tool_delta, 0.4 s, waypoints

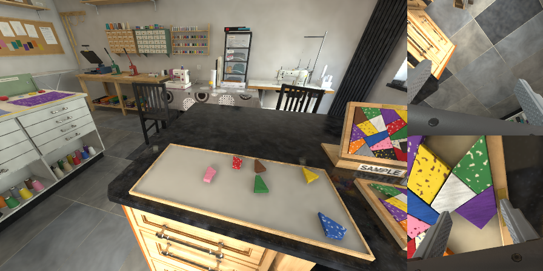R 626 368 298, 0 100 0, 27 0 96, 65. L -312 -20 -30, 0 100 0, -92 0 -39, 110. Base. Head -23 31. Camera 413, 0 51 86, 100 0 0

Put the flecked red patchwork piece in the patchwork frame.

R546503477500500515500 L500500500 B500500500
